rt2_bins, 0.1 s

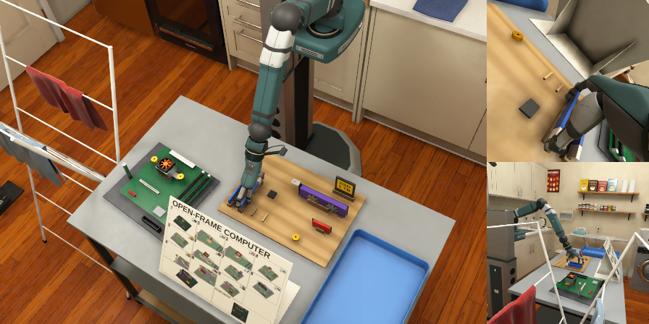R 124 -618 37, 0 3 -100, 8 -100 -3, 96, tips 15 -13 121, 21 88 126, 4 130 109. Base. Camera 713 -1334 1547, -37 43 -82, 83 54 -9

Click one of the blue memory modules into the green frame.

0 128 128 131 128 128 128 9 128 128 128 128 128 128 128 128 128 128 128 128
